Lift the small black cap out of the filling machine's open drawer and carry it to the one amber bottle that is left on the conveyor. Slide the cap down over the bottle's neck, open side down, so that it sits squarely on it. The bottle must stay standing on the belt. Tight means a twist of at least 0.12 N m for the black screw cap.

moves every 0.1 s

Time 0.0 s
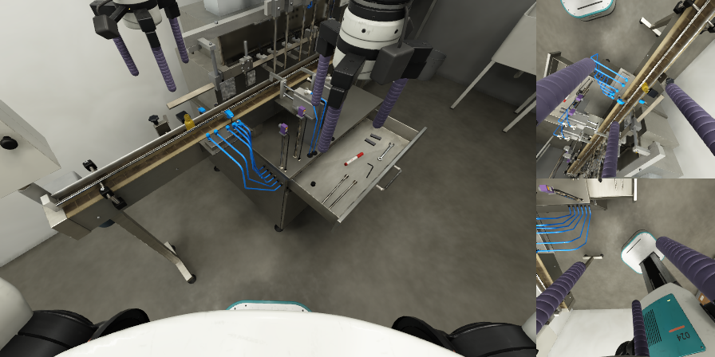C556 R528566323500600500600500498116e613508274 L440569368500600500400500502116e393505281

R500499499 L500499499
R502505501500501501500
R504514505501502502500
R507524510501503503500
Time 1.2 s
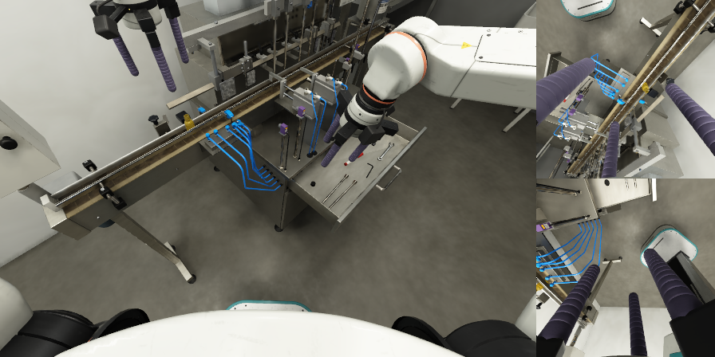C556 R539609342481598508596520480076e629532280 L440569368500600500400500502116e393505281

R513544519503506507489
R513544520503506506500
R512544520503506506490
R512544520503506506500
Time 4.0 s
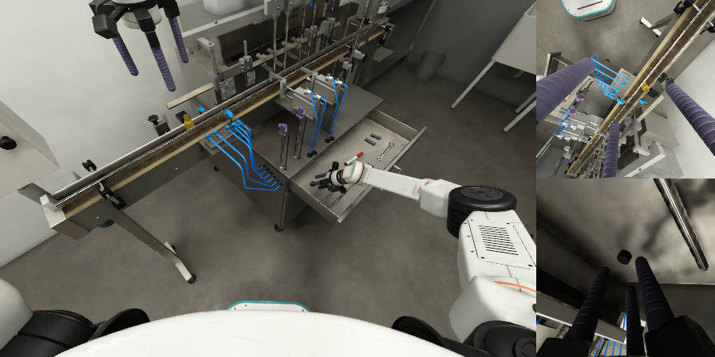C556 R553721397451580535565560453045e612609302 L440569368500600500400500502116e393505280

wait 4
R500498499
hold
hold
R498502505
R496506510
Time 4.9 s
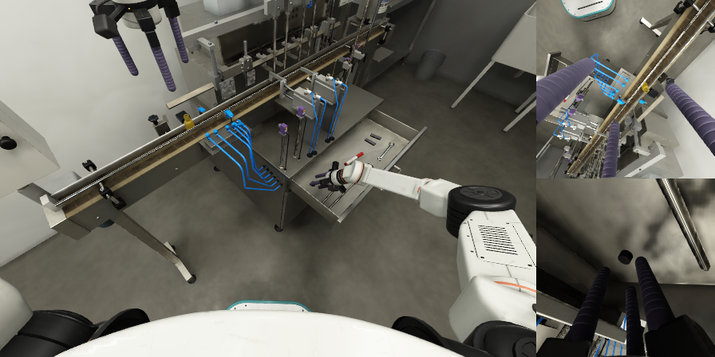C556 R553722398451580535565560453045e611610303 L440569368500600500400500502116e393505280

R494509510
R493511508500500500493
R494509505
R496507502
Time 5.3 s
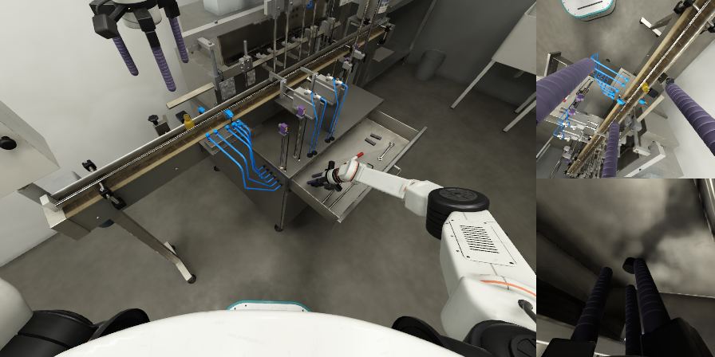C556 R551727402451580535565560453038e604615304 L440569368500600500400500502116e393505280

R498503501501501500500
R500502499
R500501499
hold
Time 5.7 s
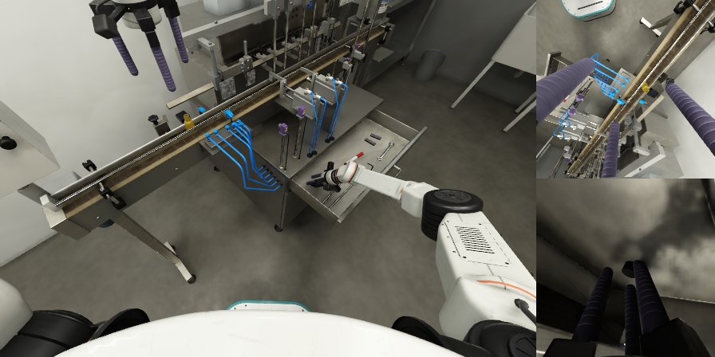C556 R550728403451580536564561453038e603617304 L440569368500600500400500502116e393505280

hold
R500500499500500500475
hold
hold
hold
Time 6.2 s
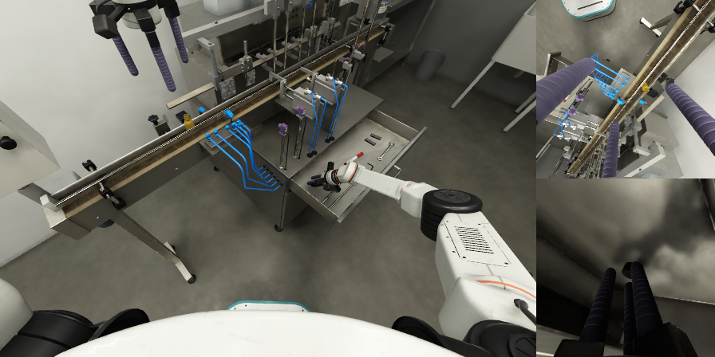C556 R551728402451580536564560453028e603617304 L440569368500600500400500502116e393505280

hold
hold
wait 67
R503492496 L494503499500496500500
R506484492 L489508499500491500500
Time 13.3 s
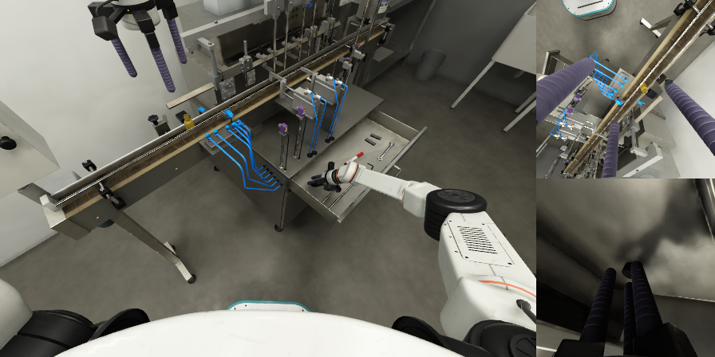C556 R551726401451580536564560453028e604616304 L438571368500600500400500497116e392505280

R508473489 L484512498500486500500
R506464487e526469497 L480514498500484500489
R501456485e525461499 L479515499500483500500
R496451485 L479516499501482500481
